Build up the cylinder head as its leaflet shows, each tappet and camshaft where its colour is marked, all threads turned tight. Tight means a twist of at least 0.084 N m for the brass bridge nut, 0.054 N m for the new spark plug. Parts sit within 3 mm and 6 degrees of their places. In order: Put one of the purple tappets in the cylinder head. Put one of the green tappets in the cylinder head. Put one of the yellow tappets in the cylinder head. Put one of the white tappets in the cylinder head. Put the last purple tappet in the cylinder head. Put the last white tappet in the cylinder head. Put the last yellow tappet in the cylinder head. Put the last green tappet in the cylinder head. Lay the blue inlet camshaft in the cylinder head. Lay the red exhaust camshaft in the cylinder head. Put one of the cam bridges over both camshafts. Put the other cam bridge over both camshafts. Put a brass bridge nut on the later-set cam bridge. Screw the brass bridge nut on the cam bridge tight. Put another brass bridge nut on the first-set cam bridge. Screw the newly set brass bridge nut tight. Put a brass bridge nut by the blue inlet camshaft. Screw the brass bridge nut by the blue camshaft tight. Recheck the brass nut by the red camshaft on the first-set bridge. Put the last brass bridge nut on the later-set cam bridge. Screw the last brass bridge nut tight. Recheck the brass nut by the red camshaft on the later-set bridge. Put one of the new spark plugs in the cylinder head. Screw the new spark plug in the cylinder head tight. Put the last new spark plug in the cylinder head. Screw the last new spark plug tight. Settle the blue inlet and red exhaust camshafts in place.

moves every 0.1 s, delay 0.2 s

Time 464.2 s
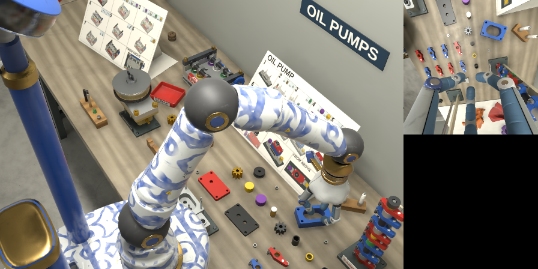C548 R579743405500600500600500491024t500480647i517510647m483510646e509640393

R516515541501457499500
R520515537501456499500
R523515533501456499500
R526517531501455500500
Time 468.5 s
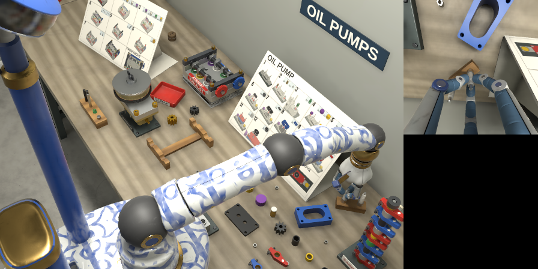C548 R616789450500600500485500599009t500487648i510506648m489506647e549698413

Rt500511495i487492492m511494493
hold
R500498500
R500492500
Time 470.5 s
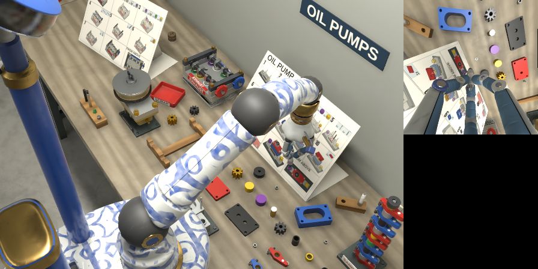C548 R572763468499600499404500530006t500489647i509506647m490506646e531662411

hold
hold
hold
B499504500
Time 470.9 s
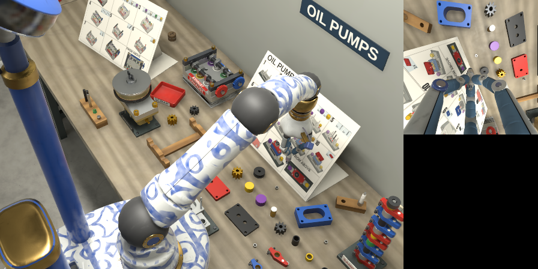C548 R571763471499600499404499529006t500489647i509506647m490506646e531663412

B497511501
B494520501
B492527501
B490532502
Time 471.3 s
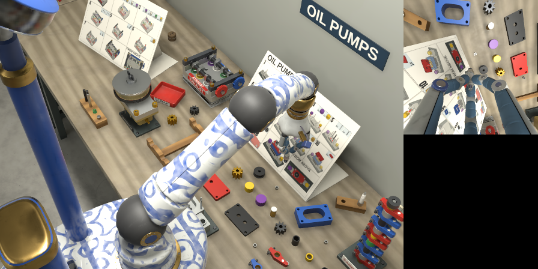C548 R569763473499600499404499529006t500489647i509506647m490506646e529663413

B489537502
B489540502
B488541502
B488541502
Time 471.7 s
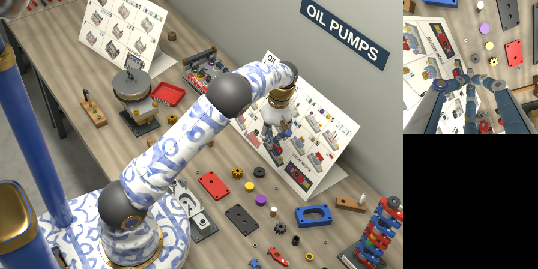C548 R556763484499600499404499529006t500489647i509506647m490506646e518663423

R500499500 B488539502
B490535502
B491530502
B493524502
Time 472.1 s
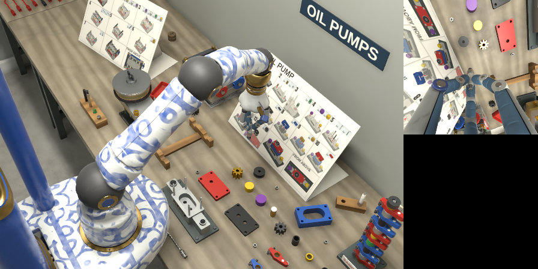C548 R541763497499600499404499528006t500489647i509506647m490506646e503663436

B495517501
B498509500
B502505500
B509510500
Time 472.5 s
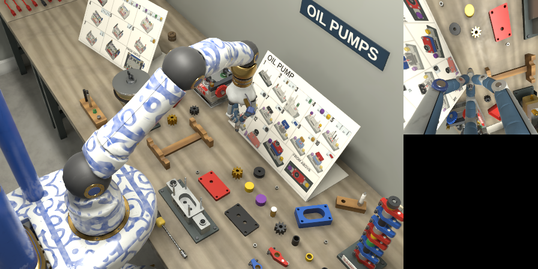C548 R533763504499600499404499528006t500489647i509506647m490506646e494663444

B519520500
B527529500
B531534500
B531534499
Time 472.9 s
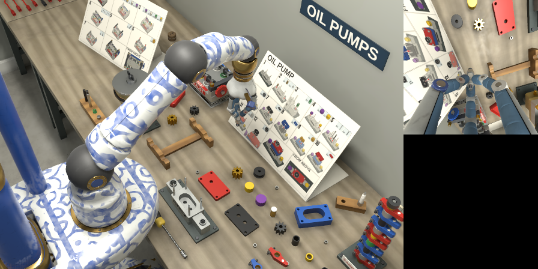C548 R534763512499600500404499528006t500489647i509506647m490506646e494663450

B528530499
B521523500
B512513500
hold
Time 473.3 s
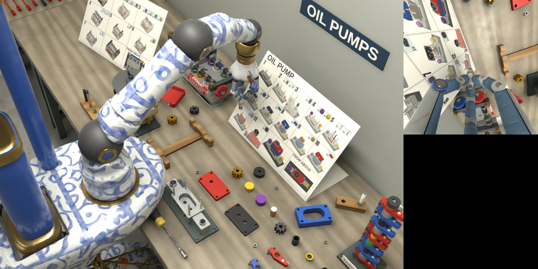C548 R538763531499600499404499528006t500489647i509506647m490506646e498663469

hold
hold
hold
R499493502500499500500
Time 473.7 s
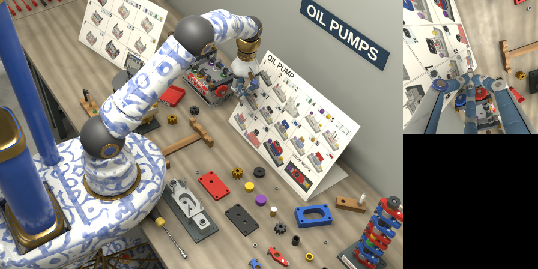C548 R538763533499600499404499528006t500489647i509506647m490506646e498663474

R498485505500497500500
R493481515500492500500i490491493m510493494
R488482527500485500500
R484487538500474501500
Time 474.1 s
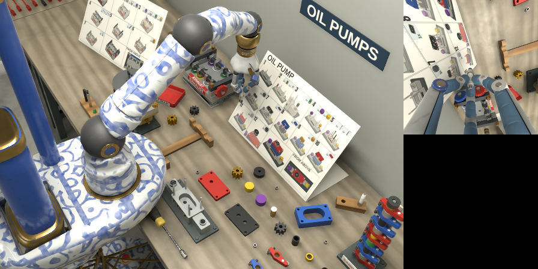C548 R537759535499600499403499524006t500489647i509506647m490506646e497662474

R480493545500465501500
R480499547501461501500t500511495i488491493m511493494
R480504547501459501500t500513493i487490491m513492492
R480509546501461500500t500514492i485489490m514491491
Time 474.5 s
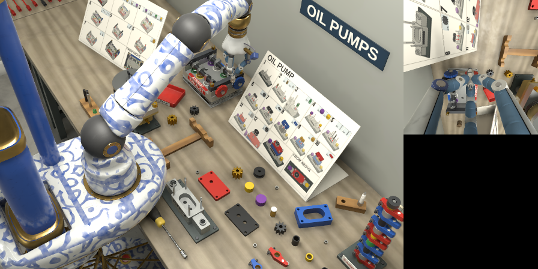C548 R530754553498600498402498481006t500488647i509505647m490505646e496667482

R480514546501466500500m515491490
R483521537501476500500m515491491
R489527525501486500500
R495526513501494500500
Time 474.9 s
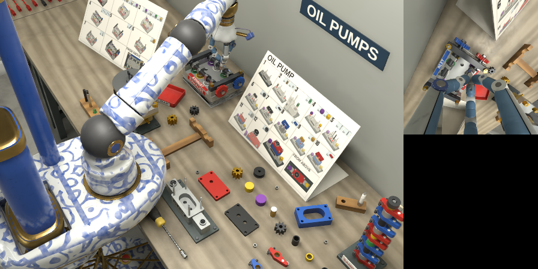C548 R521759573498600498427497432006t500489646i509505647m490506646e494682497

R499522504t500512494i487490491m512492492
R500514500t500511495i488491493m510493494
R500507499t500510495i489492493
hold
